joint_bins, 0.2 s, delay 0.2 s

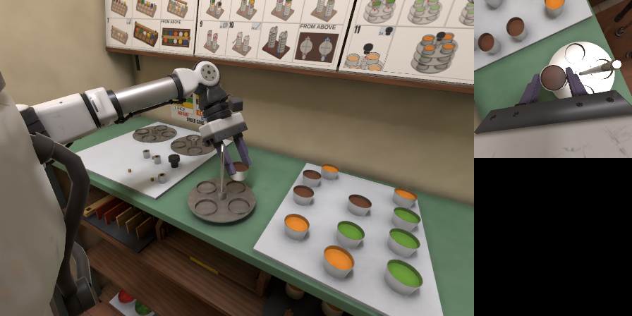R joints -71 83 80 96 64 92 75, 706 102 82, -10 -53 -84, -98 19 -1, 49. Torso joints 628. Camera 274 -114 364, 78 40 -48, 48 -88 5

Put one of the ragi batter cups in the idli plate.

128 128 128 128 128 128 128 94 128
